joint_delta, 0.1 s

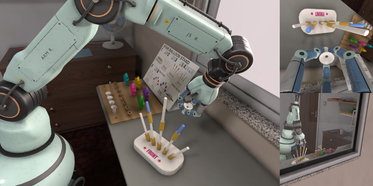R joints 55 34 76 22 83 -113, 348 -379 261, 6 38 -92, 62 71 33, 12, tips 0 -14 146, 11 7 147, -12 7 146. Torso joints 258. Base. Camera -148 -546 652, 66 51 -56, 62 -78 3

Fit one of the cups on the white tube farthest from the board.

R549564411500562466488t500509496i488493494m511495495 B500500500
